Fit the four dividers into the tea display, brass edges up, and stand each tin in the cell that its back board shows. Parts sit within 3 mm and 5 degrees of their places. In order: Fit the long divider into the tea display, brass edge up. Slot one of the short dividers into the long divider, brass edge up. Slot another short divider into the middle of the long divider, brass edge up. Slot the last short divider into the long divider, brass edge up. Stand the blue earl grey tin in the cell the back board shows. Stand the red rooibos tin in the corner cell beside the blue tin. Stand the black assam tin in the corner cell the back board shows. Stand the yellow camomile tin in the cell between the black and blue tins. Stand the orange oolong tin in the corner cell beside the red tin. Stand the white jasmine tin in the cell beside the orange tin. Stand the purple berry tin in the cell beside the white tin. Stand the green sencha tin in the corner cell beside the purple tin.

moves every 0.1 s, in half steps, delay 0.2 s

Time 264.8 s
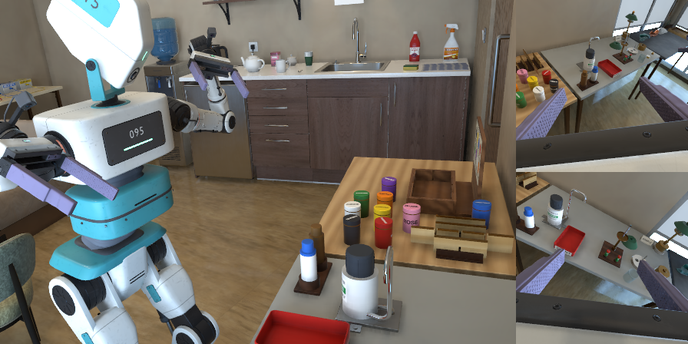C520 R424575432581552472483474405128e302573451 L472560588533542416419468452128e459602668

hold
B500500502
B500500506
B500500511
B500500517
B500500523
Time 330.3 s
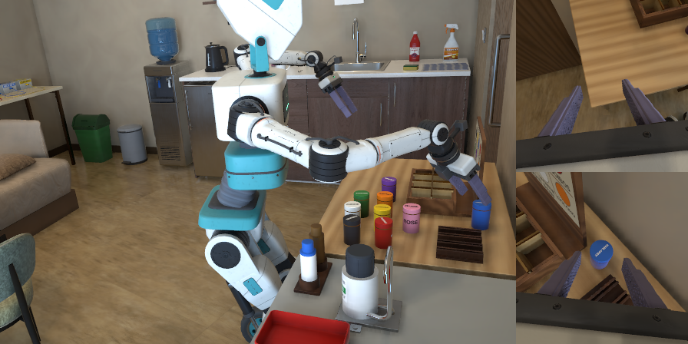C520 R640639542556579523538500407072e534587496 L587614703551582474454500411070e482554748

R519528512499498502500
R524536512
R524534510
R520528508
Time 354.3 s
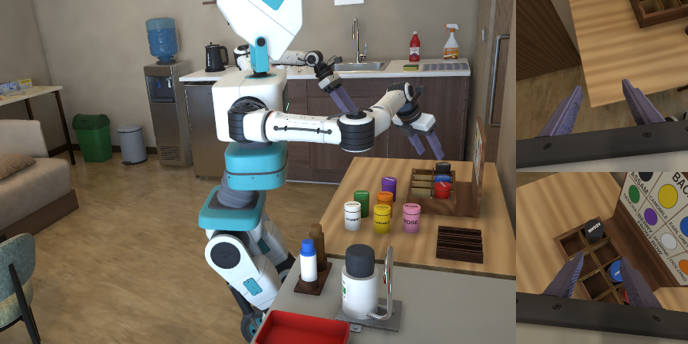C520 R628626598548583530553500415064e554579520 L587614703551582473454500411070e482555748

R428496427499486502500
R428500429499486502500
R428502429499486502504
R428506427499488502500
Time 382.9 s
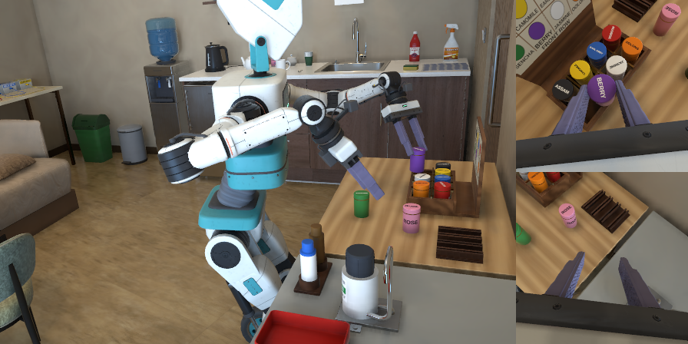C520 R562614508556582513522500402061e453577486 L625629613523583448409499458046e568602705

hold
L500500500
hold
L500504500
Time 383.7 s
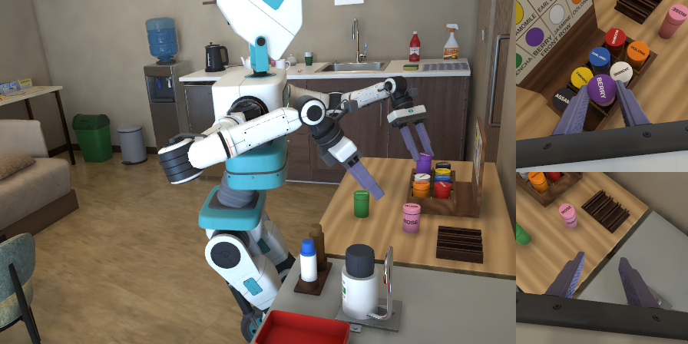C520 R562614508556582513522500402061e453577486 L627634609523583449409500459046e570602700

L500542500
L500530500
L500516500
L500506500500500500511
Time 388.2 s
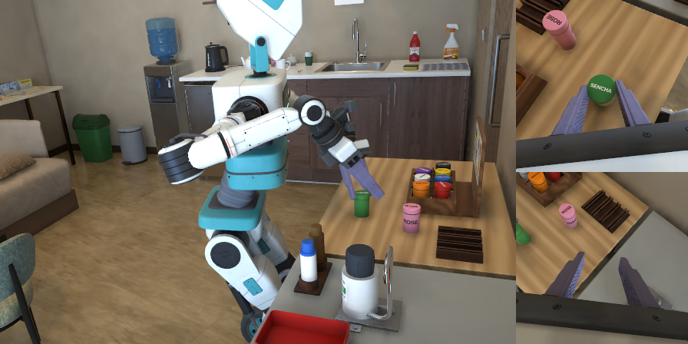C520 R562614508556582513522500402061e453578486 L570649577516583446404500470046e566617684

L496482511500498500490
L497462524
L511454545500498500500
L528452565500498500500
L546456573500496500500
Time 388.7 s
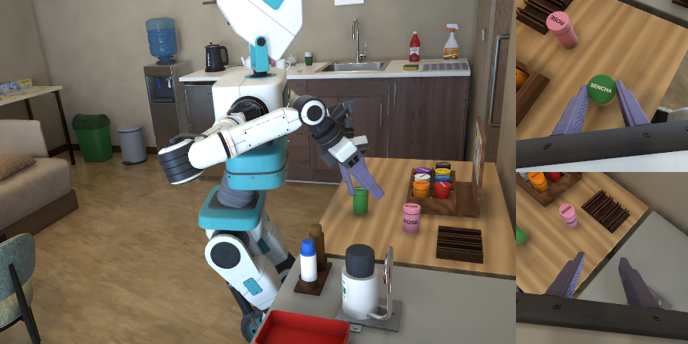C520 R562614508556582513522500402061e453578486 L569645580517582446405500470046e567616686

L561462573500496500500
L570468570500496500500
L575470568500496500500
L580472565500496500500
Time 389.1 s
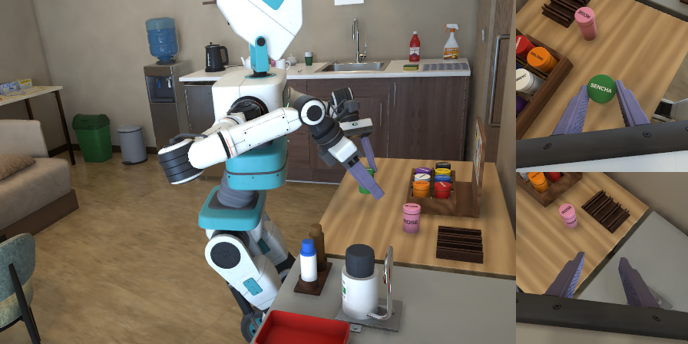C520 R562614508556582513522500402061e453578486 L579635595518582446406500467046e567609701

L583476562500494500500
L587480558
L588484555501496498500
L591488550501494498500
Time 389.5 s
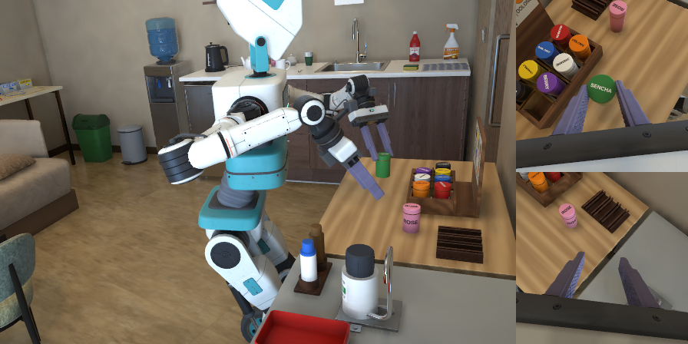C520 R562614508556582513522500402061e453578486 L596629610520582447407499464046e564604712

L595492544501494498500
L596500534500496500500
L592510522500496500500
L570518503501496498500
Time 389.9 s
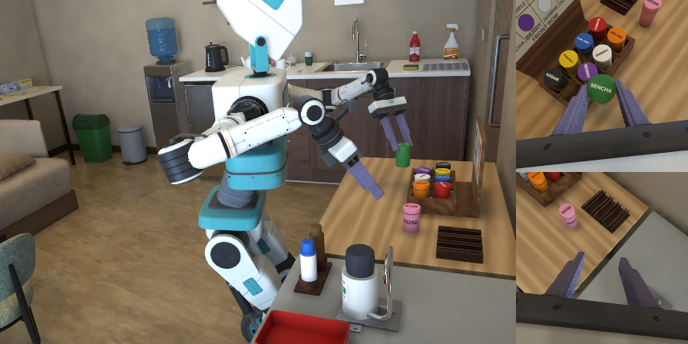C520 R562614508556582513522500402061e453578486 L616626622521582448408499461046e564600714

L545522489501496496500
L522516490
hold
hold
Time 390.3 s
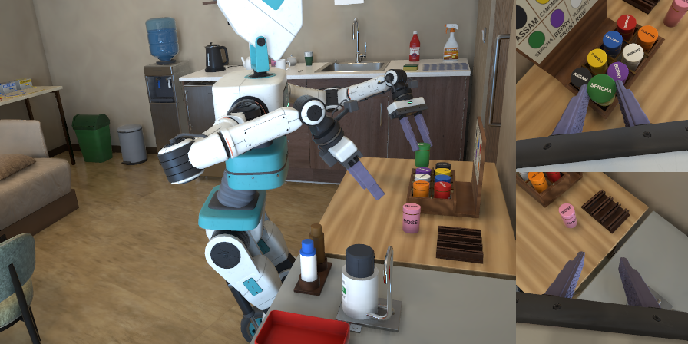C520 R562614508556582513522500402061e453578486 L632630623523582448409499459046e567600709

hold
L499522497
L499546497501500503500
L499558497
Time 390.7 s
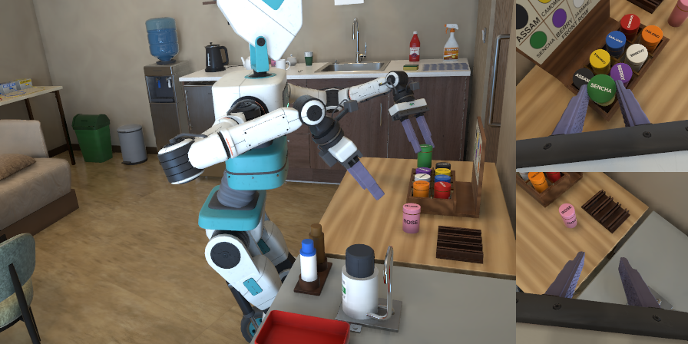C520 R562614508556582513522500402061e453578486 L633630623524582448409500459046e567600708

L499554497
L498544499
L499530502
L502514501
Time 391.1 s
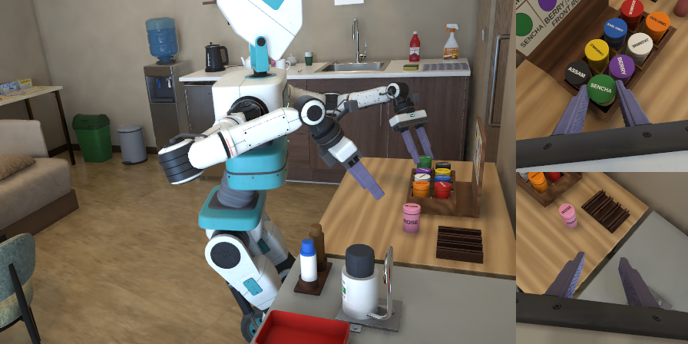C520 R562614508556582513522500402061e453578486 L633642622523583449409499459046e566604708

L500506500500500500511
hold
hold
hold
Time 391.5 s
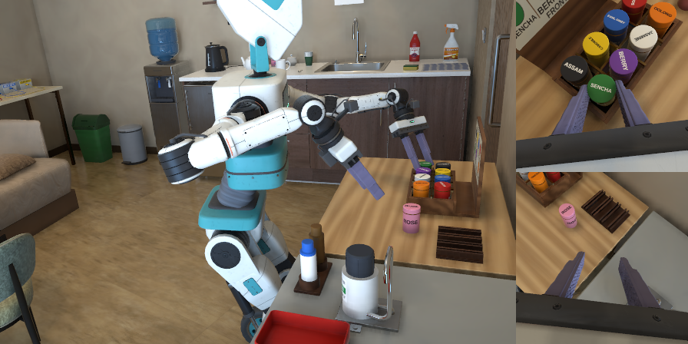C520 R562614508556582513522500402061e453578486 L633646622523583449409500459046e565606708

hold
hold
hold
hold
hold
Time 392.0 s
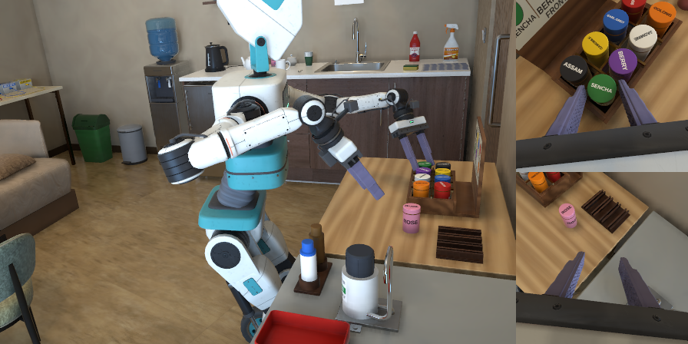C520 R562614508556582513522500402061e453578486 L633646622523583449409500459057e565606708

hold
L500472500
L499446504500500500513
L492436518
L484438537500500500530
L476438555
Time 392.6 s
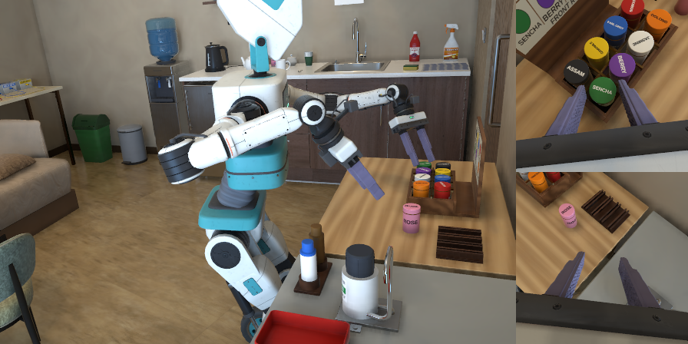C520 R562614508556582513522500402061e453578486 L633640623523583449409500459057e566604708

L471440566500500500529
L467446571
L470452570
L476466557
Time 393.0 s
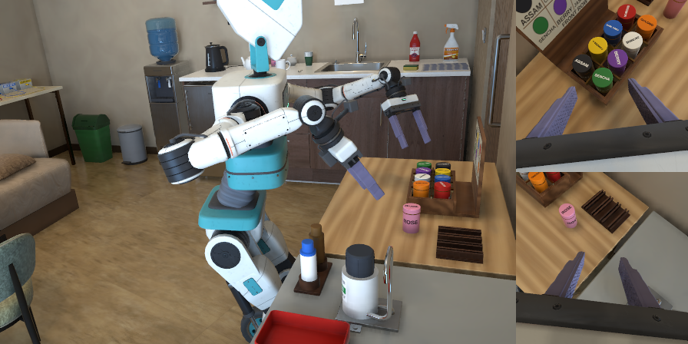C520 R562614508556582513522500402061e453578486 L628626634523583449409500458090e562598718

L481482540
L489494522
hold
hold
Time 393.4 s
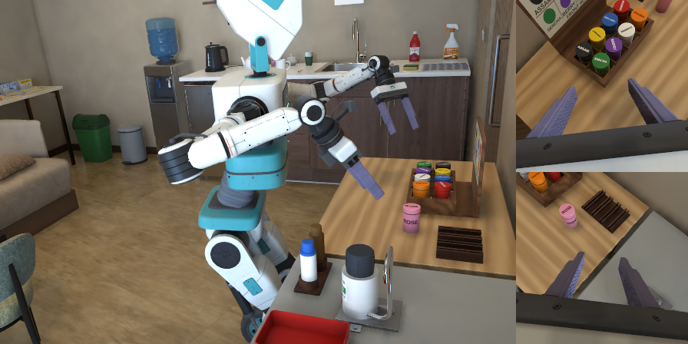C520 R562614508556582513522500402061e453578486 L622619647523583449409500458090e556595727

hold
hold
hold
hold
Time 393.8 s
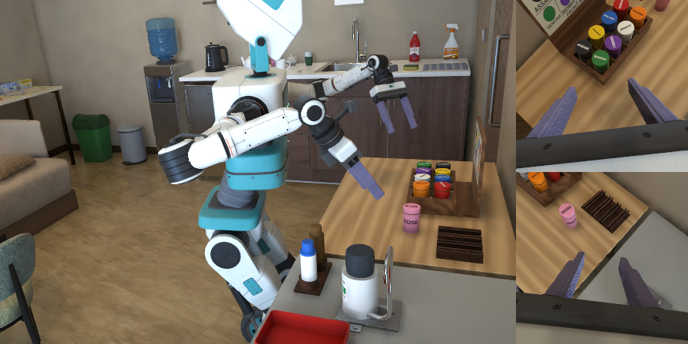C520 R562614508556582513522500402061e453578486 L621618648523583449409500459090e556595728

hold
hold
hold
hold
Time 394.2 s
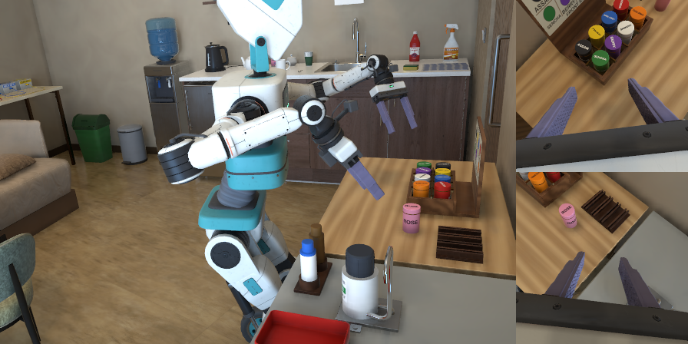C520 R562614508556582513522500402061e453578486 L621618648523583449409500459090e556595728

hold
hold
hold
hold
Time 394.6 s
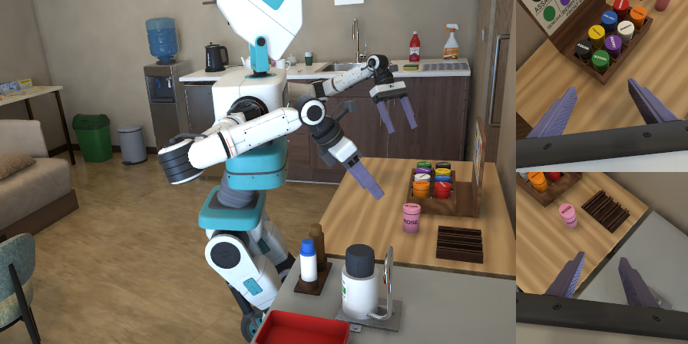C520 R562614508556582513522500402061e453578486 L622618648523583449409500459090e556595728

done
